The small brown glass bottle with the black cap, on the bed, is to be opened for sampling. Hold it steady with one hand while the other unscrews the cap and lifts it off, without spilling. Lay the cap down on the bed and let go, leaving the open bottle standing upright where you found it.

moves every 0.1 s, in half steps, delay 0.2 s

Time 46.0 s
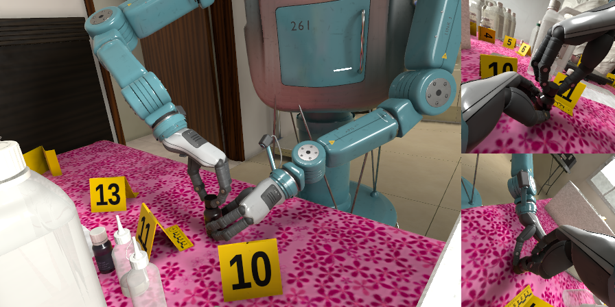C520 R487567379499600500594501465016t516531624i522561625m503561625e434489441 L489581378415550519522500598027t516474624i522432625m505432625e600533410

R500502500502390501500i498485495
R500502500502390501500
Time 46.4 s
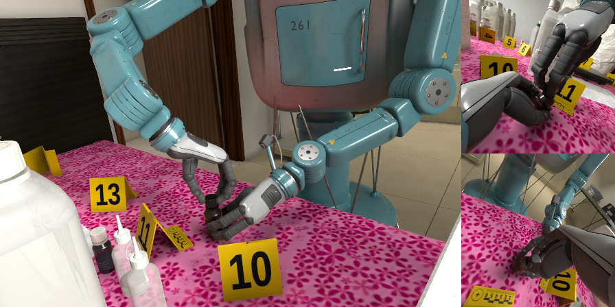C520 R487567379500600500592500540016t516531624i521561625m503561625e443491425 L489581378415550519522500598027t516474624i522432625m505432625e600533410

R501500498500388500500i499485495
R501500498501388502500t500522492i499486495e559490437
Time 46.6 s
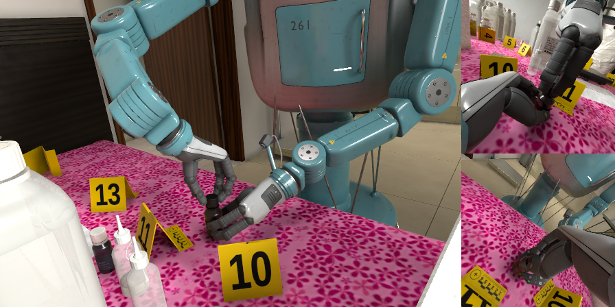C520 R487567379500600499569500572016t516530624i521562625m503561625e449490417 L489581378415550519522500597027t516474624i522432625m505432625e600533410

R501500498501390502500
R501498498500390500500
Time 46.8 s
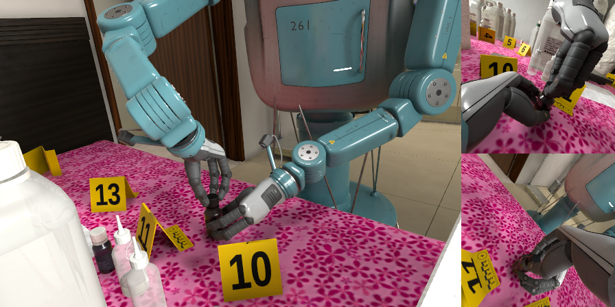C520 R487567379500600500535500594016t516530624i521562625m503561625e455490411 L489581378415550519522500597027t516474624i522432625m505432625e600533410

R500498500500390500500e531480469
R502496501499396502500t501521493m501492497
